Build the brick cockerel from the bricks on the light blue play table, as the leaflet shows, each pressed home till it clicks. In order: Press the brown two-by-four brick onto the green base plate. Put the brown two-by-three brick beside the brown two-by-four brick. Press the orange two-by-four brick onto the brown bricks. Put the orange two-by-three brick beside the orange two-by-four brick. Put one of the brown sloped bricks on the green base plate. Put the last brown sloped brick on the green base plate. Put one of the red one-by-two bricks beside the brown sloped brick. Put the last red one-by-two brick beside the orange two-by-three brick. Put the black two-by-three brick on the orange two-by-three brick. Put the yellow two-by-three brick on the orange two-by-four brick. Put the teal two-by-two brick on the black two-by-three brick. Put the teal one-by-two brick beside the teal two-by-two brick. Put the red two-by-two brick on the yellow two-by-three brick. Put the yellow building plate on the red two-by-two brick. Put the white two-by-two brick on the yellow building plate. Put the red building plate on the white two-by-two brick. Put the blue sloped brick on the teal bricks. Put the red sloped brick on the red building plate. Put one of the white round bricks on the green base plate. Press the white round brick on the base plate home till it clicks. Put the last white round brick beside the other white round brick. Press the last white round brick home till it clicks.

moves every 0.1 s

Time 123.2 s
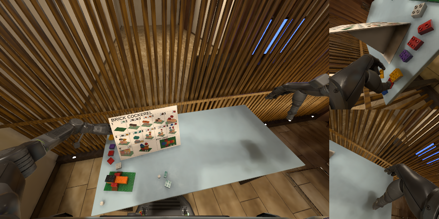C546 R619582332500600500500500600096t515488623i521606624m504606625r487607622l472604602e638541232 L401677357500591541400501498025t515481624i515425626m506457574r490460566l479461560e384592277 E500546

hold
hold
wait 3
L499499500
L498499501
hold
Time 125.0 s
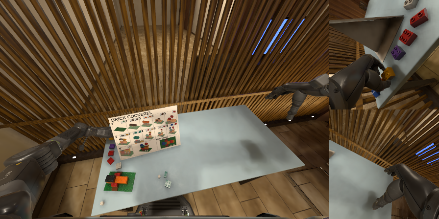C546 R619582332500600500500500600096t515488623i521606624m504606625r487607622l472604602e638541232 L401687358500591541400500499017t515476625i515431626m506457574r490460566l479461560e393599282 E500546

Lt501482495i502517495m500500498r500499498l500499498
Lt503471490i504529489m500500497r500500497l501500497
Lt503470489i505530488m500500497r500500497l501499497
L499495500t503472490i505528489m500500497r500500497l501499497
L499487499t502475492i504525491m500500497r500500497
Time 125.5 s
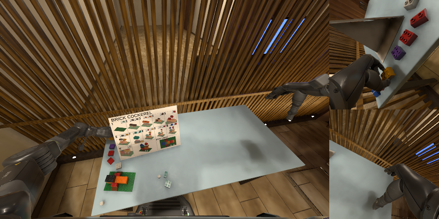C546 R619582332500600500500500600096t515488623i521606624m504606625r487607622l472604602e638541232 L401686358499591541400500499013t515473624i515433625m506457570r490460562l479460556e393599281 E500546

L498481494500502501500t502478493i504522492m500500497r500500497l500500498e480484491
L496478486499505501500t501481494i503519494m500500497r500500497l500500498
L493478475499510501500t501485496i503516496m500500497l500500498
L491479463498515501500t501487497i503514497m500500497r500499497l500499498
L491480451498521502500t501488497i502513497m500500497l500499498
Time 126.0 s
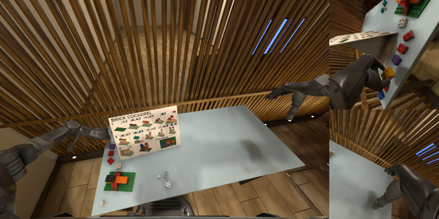C546 R619582332500600500500500600096t515488623i521606624m504606625r487607622l472604602e638541232 L398676347503592539401497515014t515474624i516433626m507456565r490459557l479459552e381590273 E500546

L493480444497525503500i501513497m500499498
L498481438497529503500t501489497i501512497m500499498r499499499l500499499e477473472
L504483437497531504500i502511497e480472474
L512485439498533504500m500499499r499498499
L520487443499534504500t501487497i502513496
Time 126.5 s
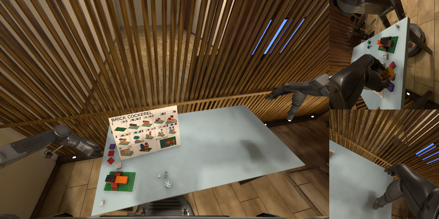C546 R619582332500600500500500600096t515488623i521606624m504606625r487607622l472604602e638541232 L401668317515594531422492562015t515474624i516433625m507455563r490458556l478458551e370577259 E500546

L529488446499535505500t501482495i502518494
L537491451499534505500t502479494i503521493
L544493457500533505500t502476493i503522493
L551496463501533504500i503523492
L555499469501531504500
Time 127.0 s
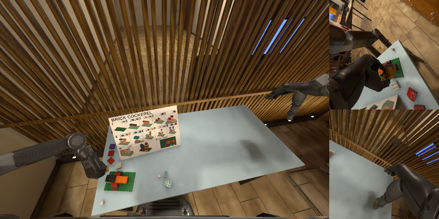C546 R619582332500600500500500600096t515488623i521606624m504606625r487607622l472604602e638541232 L422664294522595521470486594015t515474624i515433625m507455562r490457556l478458551e368574256 E500546

L555502475501528504500t503477493i503522493e513518527
L549505481501523503500t502479494i503520494
L540508488502518501500t502481494i502519494
L529512492501512501500t502482495i502518495
L517515495500507501500t502483495i503517495
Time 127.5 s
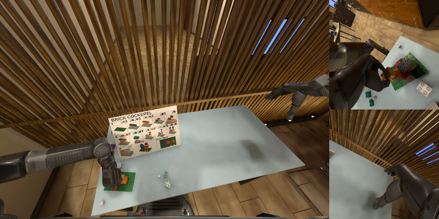C546 R619582332500600500500500600096t515488623i521606624m504606625r487607622l472604602e638541232 L442669285524596516503483598015t515474624i515433625m507455562r490457556l478458551e375584268 E500546

L507513498500503500500t502484496i503516496
L502507500t502486496i503515496
Li502515496
L499500500t501486497
Lt501485496i501516495
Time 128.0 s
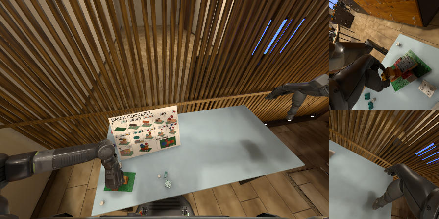C546 R619582332500600500500500600096t515488623i521606624m504606625r487607622l472604602e638541232 L444672285524596515505483598015t515474624i515433625m507455562r490457556l478458551e377587269 E500546

Lt502483496i502517495
hold
Lt502483496
hold
Lt501485496i502515496
Lt501486496i502514496
L499500500500501500500t501487497i502513497
L500504500
